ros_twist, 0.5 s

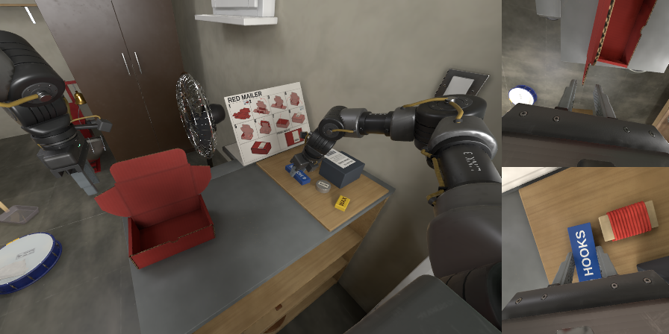R 615 -490 892, 40 1 -92, 2 -100 0, 39. L 629 150 1074, 0 -3 -100, -100 1 0, 32. Base. Camera 128 -38 1417, 71 -35 -62, -44 -90 0

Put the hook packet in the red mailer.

right_twist: {linear: {x: -0.015, y: 0.061, z: 0.180}, angular: {x: 0.00, y: 0.00, z: 0.00}}
right_gripper: {position: 0.030}
left_twist: {linear: {x: 0.000, y: 0.000, z: 0.000}, angular: {x: 0.00, y: 0.00, z: 0.00}}
left_gripper: {position: 0.032}
cmd_vel: {linear: {x: 0.000, y: 0.000}, angular: {z: 0.000}}
